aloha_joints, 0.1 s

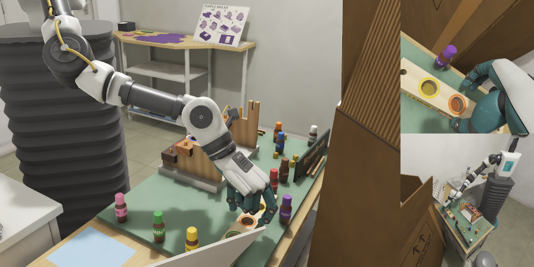R joints 6 44 61 23 -42 37, 396 -653 61, 0 0 -100, 70 -71 0, 52, tips 15 13 125, 24 80 125, 6 80 125, -10 40 66, -22 39 60. Torso joints 450. Base. Camera 175 -1184 513, 20 88 -43, 98 -22 0
[0.102, 0.760, 1.057, 0.402, -0.733, 0.644, 0.55, 0.015, 0.013, 0.125, 0.024, 0.080, 0.125, 0.006, 0.080, 0.125, -0.010, 0.040, 0.066, -0.022, 0.039, 0.060, 0.450, 0.000, 0.000, 0.000]

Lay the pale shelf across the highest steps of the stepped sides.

[0.108, 0.752, 1.043, 0.398, -0.725, 0.639, 0.55, 0.015, 0.013, 0.125, 0.024, 0.081, 0.125, 0.006, 0.081, 0.125, -0.010, 0.040, 0.065, -0.022, 0.039, 0.060, 0.450, 0.000, 0.000, 0.000]
